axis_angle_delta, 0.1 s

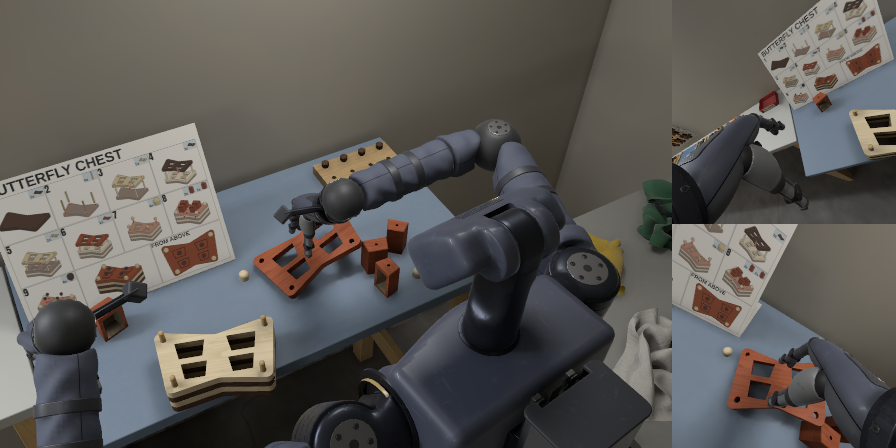R 542 -28 120, 5 9 -99, 98 -22 3, 54, tips 15 17 128, 23 85 129, 5 87 126, -10 43 56, -22 42 51. L 420 450 252, 0 0 -100, -100 -10 0, 96, tips 15 13 123, 24 -106 124, 7 -106 126, -10 -40 66, -21 -39 60. Base. Camera -297 500 1147, 57 -42 -71, -58 -81 1

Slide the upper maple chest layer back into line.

right position: 3.0 -1.6 -0.5; rotation: 0.88 -0.47 0.00 3.3; gripper: 5.2; thumb: 0.0 -0.8 -0.3; index: -0.1 0.7 -0.3; middle: 0.1 -0.3 -0.1; ring: 0.0 -0.1 0.5; little: 0.1 -0.2 0.4
left position: 0.0 0.0 0.0; thumb: 0.0 0.0 0.0; index: 0.0 0.0 0.0; middle: 0.0 0.0 0.0; ring: 0.0 0.0 0.0; little: 0.0 0.0 0.0
base: 0.0 0.0 0.0
